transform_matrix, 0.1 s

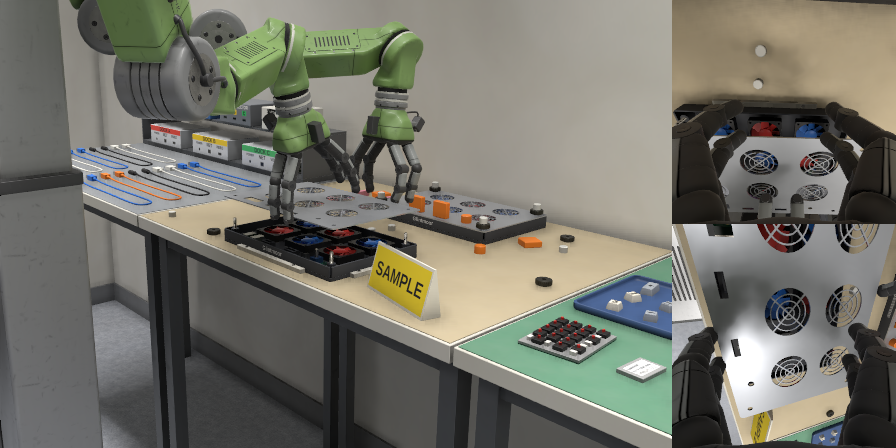R 349 -95 108, 28 0 -96, 96 -1 28, 126, tips 18 -74 147, 18 74 146, -18 74 147, -18 -74 147. L 509 -96 94, -9 1 -100, 0 -100 -1, 83, tips 18 50 147, 18 -50 147, -18 -50 147, -18 49 146. Base. Camera -424 -1016 382, 64 72 -26, 75 -66 1
right matrix: 0.006 0.959 0.283 0.349 1.000 -0.006 0.002 -0.095 0.004 0.283 -0.959 0.108; gripper: 0.126; thumb: 0.018 -0.074 0.147; index: 0.018 0.074 0.146; middle: -0.018 0.074 0.147; ring: -0.018 -0.074 0.147
left matrix: 0.996 0.002 -0.092 0.509 0.003 -1.000 0.008 -0.096 -0.092 -0.008 -0.996 0.094; gripper: 0.083; thumb: 0.018 0.050 0.147; index: 0.018 -0.050 0.147; middle: -0.018 -0.050 0.147; ring: -0.018 0.049 0.146
base: 0.000 0.000 0.000

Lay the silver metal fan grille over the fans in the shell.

right matrix: 0.009 0.954 0.301 0.355 1.000 -0.010 0.002 -0.095 0.005 0.301 -0.954 0.111; gripper: 0.117; thumb: 0.018 -0.060 0.151; index: 0.018 0.074 0.147; ring: -0.018 -0.058 0.151
left matrix: 0.994 0.002 -0.111 0.502 0.002 -1.000 0.007 -0.096 -0.111 -0.008 -0.994 0.091; gripper: 0.084; middle: -0.018 -0.053 0.147; ring: -0.018 0.051 0.146
